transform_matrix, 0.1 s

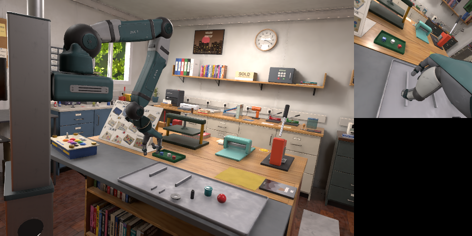R 392 73 107, 1 13 -99, 100 -2 1, 29, tips 15 17 124, 15 77 125, 6 44 75. Base. Camera -138 -836 452, 58 80 -16, 82 -57 9
matrix: 0.024 1.000 0.010 0.392 0.991 -0.025 0.134 0.073 0.134 0.007 -0.991 0.107; gripper: 0.029; thumb: 0.015 0.017 0.124; index: 0.015 0.077 0.125; middle: 0.006 0.044 0.075
base: 0.000 0.000 0.000

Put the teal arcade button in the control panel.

matrix: 0.135 0.991 0.024 0.409 0.985 -0.137 0.104 0.019 0.106 0.010 -0.994 0.105; gripper: 0.028
